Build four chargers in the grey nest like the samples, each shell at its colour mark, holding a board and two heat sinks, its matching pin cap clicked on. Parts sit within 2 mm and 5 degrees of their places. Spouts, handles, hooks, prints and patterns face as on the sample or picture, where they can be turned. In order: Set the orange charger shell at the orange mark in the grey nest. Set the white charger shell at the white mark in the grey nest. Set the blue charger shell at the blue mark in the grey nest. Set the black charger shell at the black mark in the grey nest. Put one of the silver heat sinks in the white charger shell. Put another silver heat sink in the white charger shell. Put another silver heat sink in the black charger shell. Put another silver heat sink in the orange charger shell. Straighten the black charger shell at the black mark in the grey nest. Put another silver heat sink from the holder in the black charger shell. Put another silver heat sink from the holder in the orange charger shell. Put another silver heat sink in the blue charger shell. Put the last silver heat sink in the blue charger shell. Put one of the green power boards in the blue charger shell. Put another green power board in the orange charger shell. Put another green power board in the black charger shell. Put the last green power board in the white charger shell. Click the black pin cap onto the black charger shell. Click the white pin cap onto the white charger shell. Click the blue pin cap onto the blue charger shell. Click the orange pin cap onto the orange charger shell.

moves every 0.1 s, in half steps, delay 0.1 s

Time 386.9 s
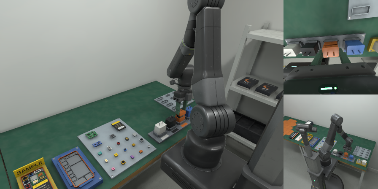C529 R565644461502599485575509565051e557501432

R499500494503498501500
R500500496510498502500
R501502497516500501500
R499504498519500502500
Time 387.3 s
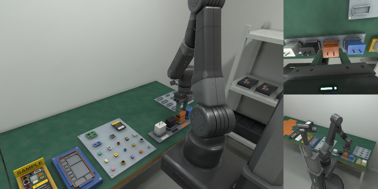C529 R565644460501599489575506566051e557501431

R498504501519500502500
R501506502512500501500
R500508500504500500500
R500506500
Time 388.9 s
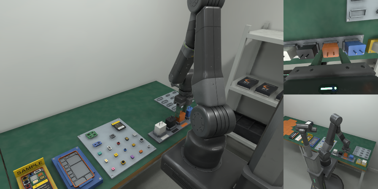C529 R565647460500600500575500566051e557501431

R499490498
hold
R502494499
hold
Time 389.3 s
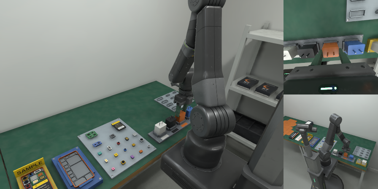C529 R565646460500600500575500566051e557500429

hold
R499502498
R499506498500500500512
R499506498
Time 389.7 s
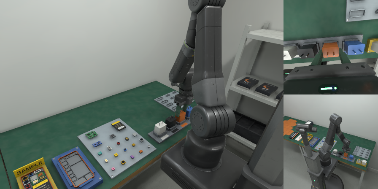C529 R565646460500600500575500566051e557500430

hold
hold
hold
hold
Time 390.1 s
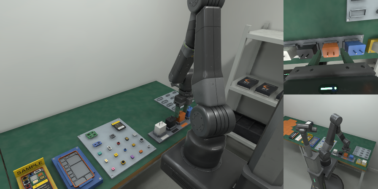C529 R565647460500600500575500566063e557501431

R500498500
R500490500
R499480498500500500540
R499462498501500502540
R500444500500500500540
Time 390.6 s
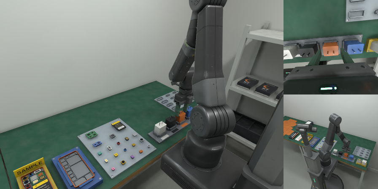C529 R565644460500600500575500566063e558499428

R497428504500500500540
R494420505500500500537
R493424503
R494436505
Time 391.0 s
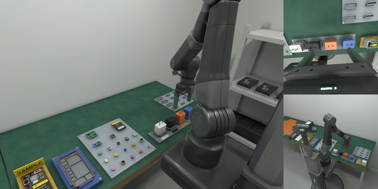C529 R564628461500600500575500566110e563493411

R495456504
R498474501
R498488501
hold
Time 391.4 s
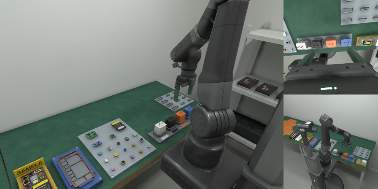C529 R563619462500600500575500566110e566491401

hold
hold
hold
hold
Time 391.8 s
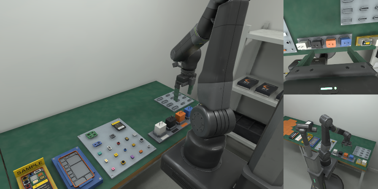C529 R563619462500600500575500566110e566491401

hold
hold
hold
hold
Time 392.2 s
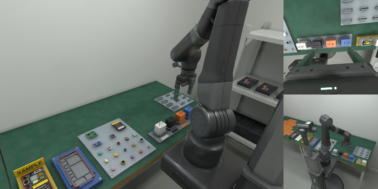C529 R563619462500600500575500566110e566491401

done
